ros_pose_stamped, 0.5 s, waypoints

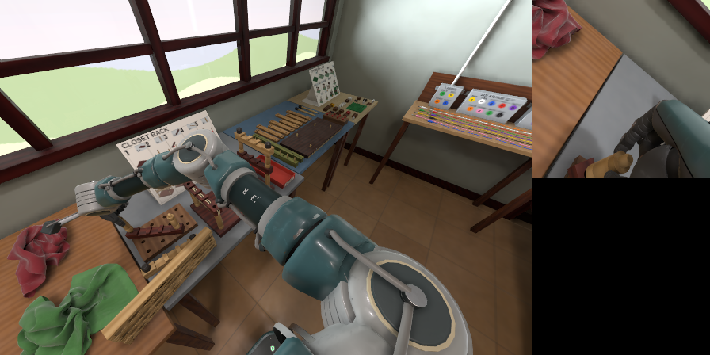R 707 85 127, 1 -2 -100, 99 11 1, 8, tips 16 31 124, 16 62 125, 7 45 63, -10 43 56, -22 42 51. Base. Camera 116 -57 670, 53 -48 -70, -67 -74 0
pose: {position: {x: 0.7070, y: 0.0848, z: 0.1271}, orientation: {x: 0.669, y: 0.744, z: -0.003, w: 0.009}}
gripper: {position: 0.0078}
thumb: {thumb_x: 0.0156, thumb_y: 0.0308, thumb_z: 0.1237}
index: {index_x: 0.0157, index_y: 0.0625, index_z: 0.1252}
middle: {middle_x: 0.0066, middle_y: 0.0447, middle_z: 0.0628}
ring: {ring_x: -0.0097, ring_y: 0.0425, ring_z: 0.0560}
little: {little_x: -0.0219, little_y: 0.0416, little_z: 0.0507}
base: {forward: 0.0000, left: 0.0000, turn_left: 0.000}

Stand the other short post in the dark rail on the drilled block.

pose: {position: {x: 0.7064, y: 0.0854, z: 0.1201}, orientation: {x: 0.668, y: 0.744, z: -0.003, w: 0.009}}
gripper: {position: 0.0000}
thumb: {thumb_x: 0.0161, thumb_y: 0.0443, thumb_z: 0.1198}
index: {index_x: 0.0176, index_y: 0.0494, index_z: 0.1211}
middle: {middle_x: 0.0066, middle_y: 0.0448, middle_z: 0.0627}
ring: {ring_x: -0.0098, ring_y: 0.0427, ring_z: 0.0558}
little: {little_x: -0.0215, little_y: 0.0416, little_z: 0.0506}
base: {forward: 0.0001, left: 0.0004, turn_left: 0.000}
